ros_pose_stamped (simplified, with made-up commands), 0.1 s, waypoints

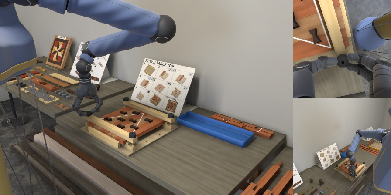R 409 -241 87, 0 0 -100, -71 70 0, 24, tips 0 -23 158, 15 22 160, -15 24 160. Base. Camera -776 -992 724, 88 31 -37, 32 -95 -2
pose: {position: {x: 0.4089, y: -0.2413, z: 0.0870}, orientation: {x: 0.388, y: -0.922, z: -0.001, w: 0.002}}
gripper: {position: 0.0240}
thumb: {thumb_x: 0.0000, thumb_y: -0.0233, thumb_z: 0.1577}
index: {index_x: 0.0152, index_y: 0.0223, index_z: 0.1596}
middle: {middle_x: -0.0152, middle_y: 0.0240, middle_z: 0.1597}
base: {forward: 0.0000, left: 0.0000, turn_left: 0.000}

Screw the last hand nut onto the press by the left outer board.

pose: {position: {x: 0.4066, y: -0.2401, z: 0.0877}, orientation: {x: 0.111, y: -0.994, z: 0.001, w: 0.003}}
gripper: {position: 0.0096}
thumb: {thumb_x: 0.0000, thumb_y: -0.0067, thumb_z: 0.1486}
index: {index_x: 0.0152, index_y: 0.0087, index_z: 0.1525}
middle: {middle_x: -0.0152, middle_y: 0.0089, middle_z: 0.1525}
